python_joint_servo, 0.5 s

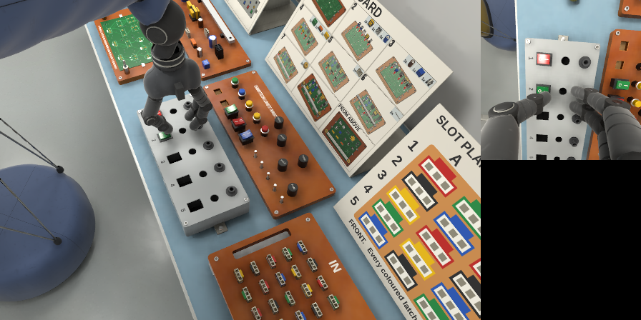R joints -24 122 18 122 -67 20 144, 579 -501 82, -1 1 -100, 99 -11 -1, 33, tips 0 -29 176, 15 27 178, -15 27 178. Torso joints 564. Base. Camera 392 -1055 779, 30 47 -83, 85 -52 1
arm.servo_j([-0.414, 2.129, 0.319, 2.137, -1.163, 0.345, 2.520])
arm.gripper.move(0.033)
arm.move_thumb(0.000, -0.029, 0.176)
arm.move_index(0.015, 0.027, 0.178)
arm.move_middle(-0.015, 0.027, 0.178)
torso.move(0.564)
base.move(0.000, 0.000, 0.000)

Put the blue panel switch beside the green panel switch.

arm.servo_j([-0.528, 2.214, 0.334, 1.868, -1.124, 0.439, 2.361])
arm.gripper.move(0.036)
arm.move_thumb(0.000, -0.030, 0.177)
arm.move_index(0.015, 0.029, 0.178)
arm.move_middle(-0.015, 0.029, 0.178)
